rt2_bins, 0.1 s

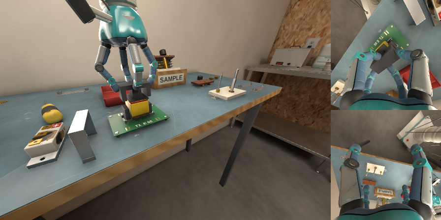R 419 -330 270, 0 0 -100, 0 100 0, 126, tips 0 -73 123, 72 0 123, 0 72 123, -72 0 123. L 413 60 92, -6 -5 -100, -50 86 -2, 58, tips 0 35 122, 22 0 120, 0 -37 122, -13 0 116. Base. Head -2 28. Camera 168 -3 157, 88 -3 -47, -3 -100 0

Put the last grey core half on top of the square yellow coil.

0 128 128 128 128 128 128 0 128 128 128 128 128 128 128 128 128 128 128 128 128 128 126 128 128 128 168 128 128 128 128 128 128 128 128 128 129 128 127 128 128 128 128 128
